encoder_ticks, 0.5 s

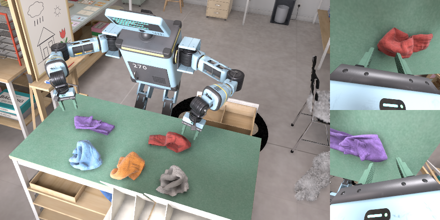R joints 113 53 -83 91 95 -92 13, 538 -309 907, -7 12 -99, 42 -90 -14, 61. L joints 116 68 -89 97 98 -85 24, 500 392 902, -1 -16 -99, -9 -98 16, 60. Torso joints 386. Base. Camera 1681 620 2019, -74 -23 -63, -33 94 4
3333,2649,1107,3082,3126,1005,2194,61,3372,2824,1035,3156,3159,1082,2317,60,386,0,0,2048

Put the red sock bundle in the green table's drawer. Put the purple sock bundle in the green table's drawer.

3282,2644,1100,3101,3097,1066,2283,61,3326,2824,1024,3169,3131,1133,2327,60,386,0,0,2048
